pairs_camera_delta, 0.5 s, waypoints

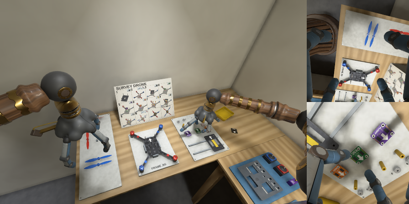R 323 171 1014, -6 73 68, -33 -66 68, 53, tips 0 -36 179, 146 0 157, 0 36 179, -147 0 157. L -270 166 585, -6 74 67, -97 -20 13, 150, tips 0 85 179, 85 0 179, 0 -85 179, -85 0 179. Base. Camera 852, 6 -73 -68

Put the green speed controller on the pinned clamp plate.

R: position x=-5 y=+33 z=+28 rotation rx=-0.1 ry=+0.1 rz=+0.0 grip=+1 thumb thumb_x=+0 thumb_y=+0 thumb_z=+0 index index_x=-1 index_y=+0 index_z=+0 middle middle_x=+0 middle_y=+0 middle_z=+0 ring ring_x=+0 ring_y=+0 ring_z=+0 | L: grip=+1 thumb thumb_x=+0 thumb_y=+0 thumb_z=+0 index index_x=+0 index_y=+0 index_z=+0 middle middle_x=+0 middle_y=+0 middle_z=+0 ring ring_x=+0 ring_y=+0 ring_z=+0 | base forward=+0 left=+0 turn_left=+0.0
